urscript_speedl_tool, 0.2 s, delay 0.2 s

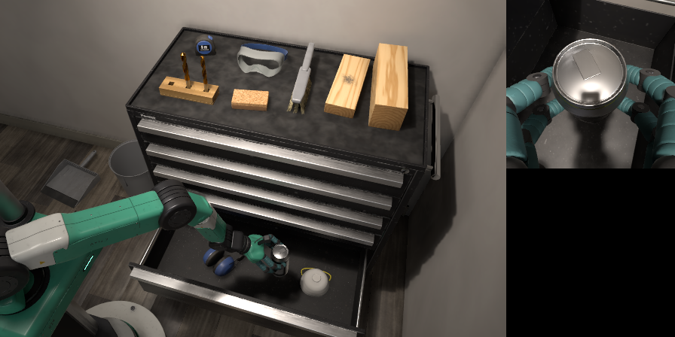R 73 1266 608, 75 66 4, 5 0 -100, 57, tips 19 -37 146, 18 36 146, -18 35 146, -18 -35 146. Camera 1552, -1 78 62, 100 1 0

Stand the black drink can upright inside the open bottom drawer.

speedl(in_tool([-0.054, 0.000, 0.047, 0.00, 0.00, 0.00]), a=5)
rq_move(170)
set_thumb([0.000, 0.000, 0.000])
set_index([0.000, 0.000, 0.000])
set_middle([0.000, 0.000, 0.000])
set_ring([0.000, 0.000, 0.000])
